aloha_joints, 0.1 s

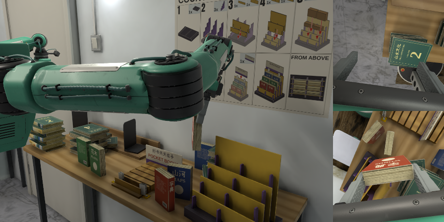R joints 98 73 -87 97 107 -102 -103, 518 -453 1068, -14 18 -97, 76 65 1, 81. L joints 132 85 -116 114 -81 103 -151, 442 490 1096, 1 0 -100, 0 -100 0, 110. Torso joints 627. Base. Camera -147 -945 1283, 70 67 -24, 69 -73 -1
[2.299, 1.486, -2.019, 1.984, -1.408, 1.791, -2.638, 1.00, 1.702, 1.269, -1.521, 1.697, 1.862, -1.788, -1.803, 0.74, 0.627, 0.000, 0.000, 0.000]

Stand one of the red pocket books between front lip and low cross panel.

[2.298, 1.486, -2.019, 1.985, -1.409, 1.790, -2.638, 1.00, 1.702, 1.322, -1.494, 1.687, 1.820, -1.888, -2.175, 0.68, 0.627, 0.000, 0.000, 0.000]
